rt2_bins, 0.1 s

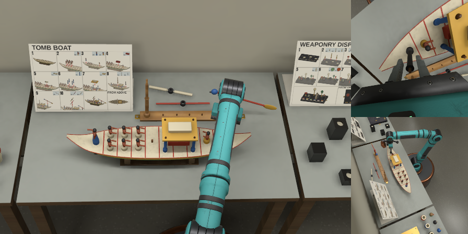R 396 -153 175, -1 0 -100, 43 90 0, 34. Camera -588 331 1696, 57 -17 -81, -22 -97 5

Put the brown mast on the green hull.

0 128 128 134 128 128 128 176
